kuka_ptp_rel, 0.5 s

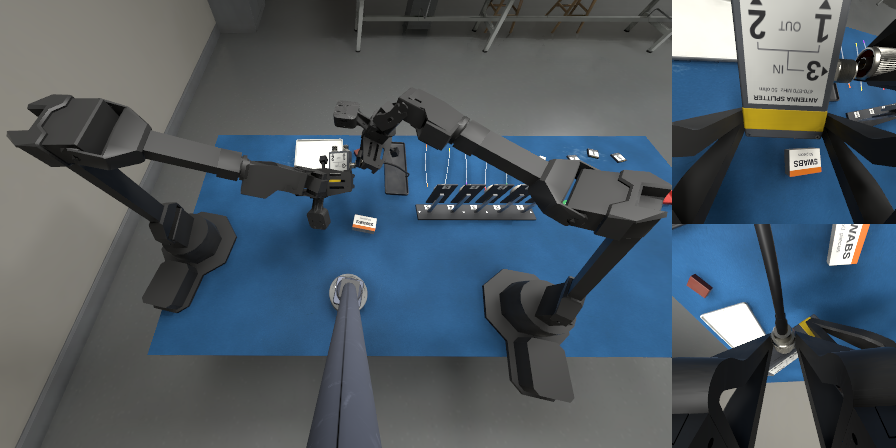R joints 62 27 62 5 70 -28, 310 33 191, 10 36 -93, -99 4 -10, 19. L joints 74 3 115 -51 40 -69, 278 79 135, 61 -32 -72, -7 -93 36, 60. Camera -99 12 647, 43 9 -90, 20 -98 0

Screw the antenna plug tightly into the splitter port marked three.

R: PTP_REL {A1 -1.56, A2 3.36, A3 -5.50, A4 3.80, A5 4.17, A6 1.51}
R: GRIP(14.4)
L: PTP_REL {A1 -0.44, A2 0.01, A3 0.01, A4 0.01, A5 0.04, A6 0.78}
L: GRIP(54.8)
